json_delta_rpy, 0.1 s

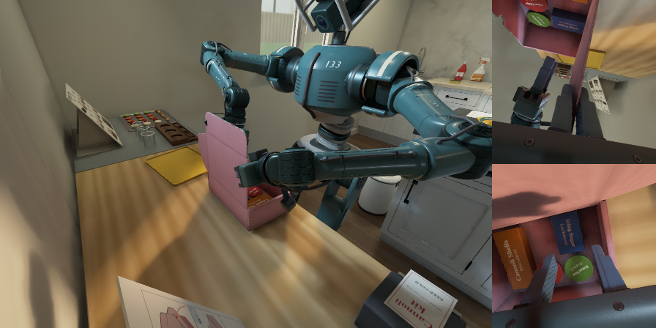R 441 -42 118, 20 8 -98, 0 -100 -8, 44. L 501 119 182, -4 -87 -49, 100 -5 -1, 7. Base. Camera 780 526 481, -51 -71 -49, -82 57 1

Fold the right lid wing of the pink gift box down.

{"right": {"position": {"x": 2.2, "y": -18.4, "z": 14.0}, "rotation": {"roll": 3.1, "pitch": 0.7, "yaw": 0.3}, "grip": 0.33}, "left": {"grip": 0.00}}
